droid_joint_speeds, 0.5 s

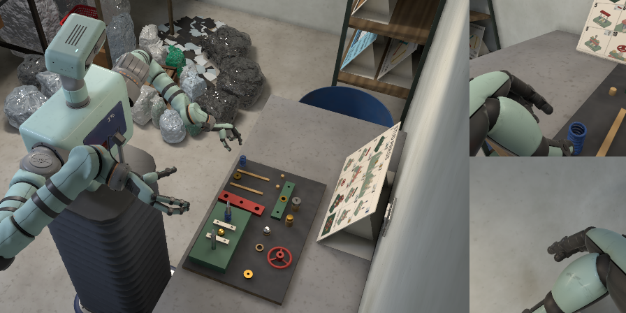R joints 82 88 -35 123 -136 82 -64, 463 -219 662, 65 71 -28, 71 -69 -9, 81, tips 13 -10 103, 18 89 104, 3 90 105. L joints -37 51 -7 125 -4 -49 146, 293 414 101, 63 -31 -71, -44 -90 0, 23, tips 13 -15 104, 12 -65 106, 5 -36 62. Torso joints 408. Base. Camera 892 -831 1608, -29 60 -75, 90 44 1

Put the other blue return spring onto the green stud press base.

[0.00, 0.00, 0.00, 0.00, 0.00, 0.00, 0.00, 0.00, 0.000, 0.000, 0.000, 0.000, 0.000, 0.000, 0.000, 0.000, 0.000, 0.09, -0.04, -0.05, -0.08, -0.01, 0.03, -0.02, 0.71, 0.000, 0.000, 0.000, 0.000, 0.000, 0.000, 0.000, 0.000, 0.000, 0.000, 0.000, 0.000, 0.000]
